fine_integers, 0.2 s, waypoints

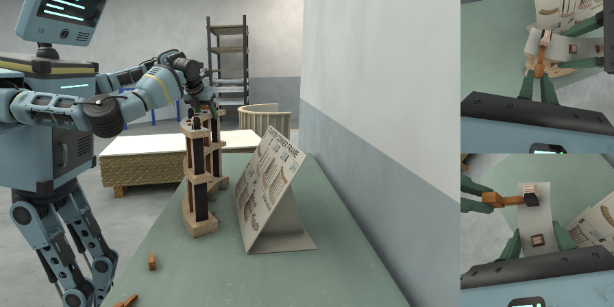R 589 58 303, 22 53 -82, 92 -38 0, 56. L 549 143 334, 49 -29 -82, -51 -86 0, 15. Base. Camera 778 -1067 471, -9 96 -27, 100 9 -2
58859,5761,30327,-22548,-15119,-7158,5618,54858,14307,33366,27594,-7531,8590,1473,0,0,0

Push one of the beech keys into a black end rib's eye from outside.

58588,5926,30326,-22370,-15319,-7109,4643,55460,13940,33355,27505,-7514,8706,49,-1,-7,-1
